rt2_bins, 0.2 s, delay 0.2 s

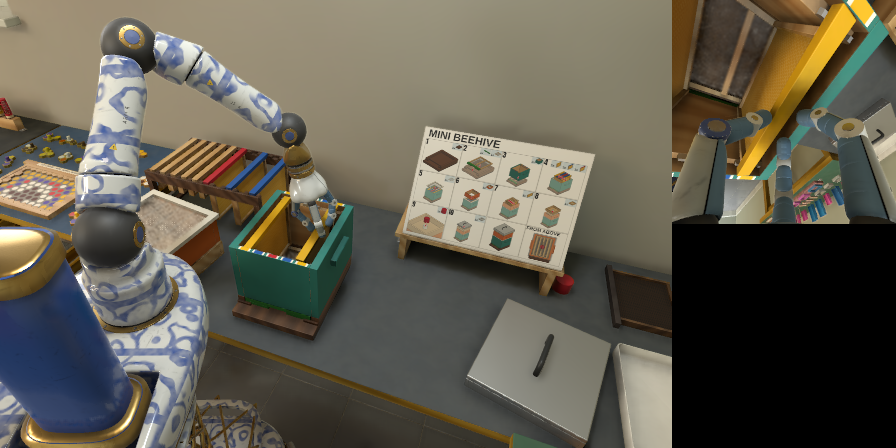R 294 -360 232, -9 -25 -96, -35 -90 26, 33, tips 0 -24 146, 21 12 146, -21 12 147. Base. Camera -522 -382 884, 78 -2 -62, -2 -100 0

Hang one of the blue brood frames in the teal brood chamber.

0 128 126 128 128 128 128 197 128 128 128 128 128 128 128 128 128 128 128 128
